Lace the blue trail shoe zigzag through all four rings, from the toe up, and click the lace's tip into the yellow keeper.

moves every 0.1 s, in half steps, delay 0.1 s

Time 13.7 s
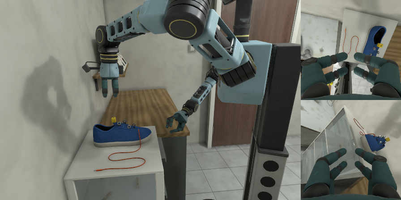C519 R525621481435531431441422520019t519482631i519518631m481518631r481482631e611566563 L460550410490599500473497596011t519513609i519486609m481486609r481514609e525487362

L490478296511456509500e570538411
L507502302515456505500e567552414
L521532319518462499500
L529562348521468493500
L532590386524478488500e532604441
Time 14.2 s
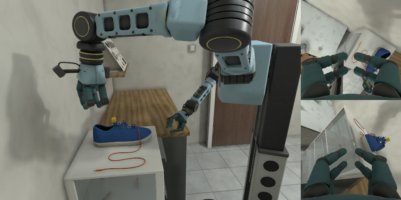C519 R525621481435531431441422520019t519482631i519518631m481518631r481482631e611566563 L457546369483598506445486582011t519513609i519486609m481486609r481514609e540496343

L528610431526486484500e514614456
L520622481527498482500e489618474
L511624529523510481500e470612492
L500614569519522482500e455608510
L491596597513532485500e437600527
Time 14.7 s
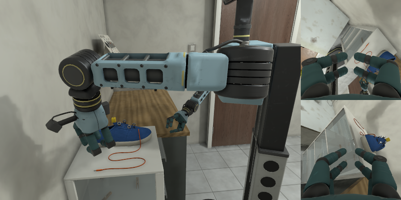C519 R525621481435531431441422520019t519482631i519518631m481518631r481482631e611566563 L462568355492597524436477573011t519513609i519486609m481486609r481514609e542518334

L485574617507538487500e427580542
L477550627500544492500e417546555
L473524628493546496500e418520562
L472502618487546501500e421502565
L471486605484544504500e429486565
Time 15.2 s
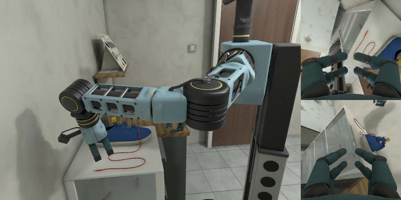C519 R525622481435531431441422520019t519482631i519518631m481518631r481482631e611566563 L458584378509595529456478587011t519513609i519486609m481486609r481514609e527533343

L474474589479540507500e438474562
L476464573477536508500e442466561
L478460558477530511500e454464553
L479460545480524511500e464466546
Re496498498 L482462531481520510500e474468539
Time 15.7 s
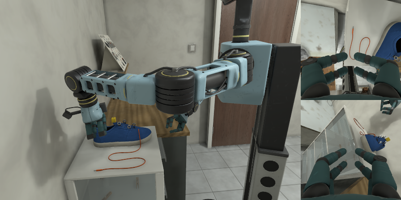C519 R525622481435531431441422520019t519482631i519518631m481518631r481482631e611566563 L452580397512599511483491598011t519513609i519486609m481486609r481514609e514528355

L487470521486514508500e481476529
L493480513490508504500e491482520
L498488507494504503500
hold
hold
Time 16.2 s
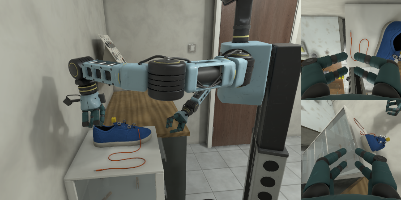C519 R525622481435531431441422520019t519482631i519518631m481518631r481482631e611567563 L449575401507600501493500600011t519513609i519486609m481486609r481514609e511523361

hold
hold
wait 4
L504512502
L503528503
L501556501
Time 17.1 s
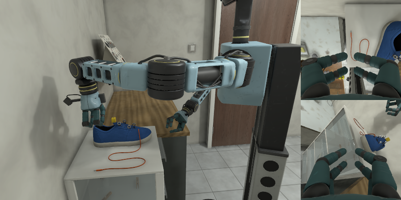C519 R525621481435531431441422520019t519482631i519518631m481518631r481482631e611567563 L449575401507600500494500600011t519513609i519486609m481486609r481514609e511523361

L501580501
L503606500
L503620500
L503622500
L503614500
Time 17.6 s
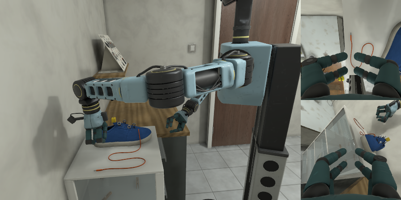C519 R525621481435531431441422520019t519482631i519518631m481518631r481482631e611567563 L449595401508600500494500600011t519513609i519486609m481486609r481514609e510529362

L503600500
L503584500
L503570500
L503560500
L503546500
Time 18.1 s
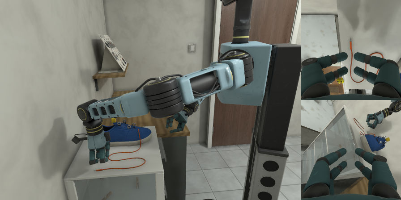C519 R525622481435531431441422520019t519482631i519518631m481518631r481482631e611567563 L449614401508600500494500600011t519513609i519486609m481486609r481514609e509537365

L503532500
L503516500501500501500
hold
hold
L503500500
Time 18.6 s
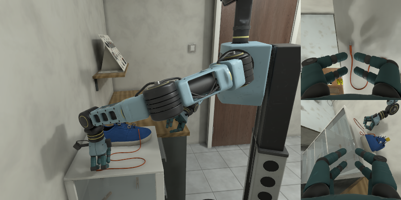C519 R525622481435531431441422520019t519482631i519518631m481518631r481482631e611567563 L449620401507600501494500600011t519513609i519486609m481486609r481514609e509539366

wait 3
L503504500499498501500t500495500i500505500m500505500r500495500
L504508502499494501500
Lt500495500i500505500m500505500r500495500
Lt500495500i500505500m500505500r500495500
Lt500495500i500505500m500505500r500495500
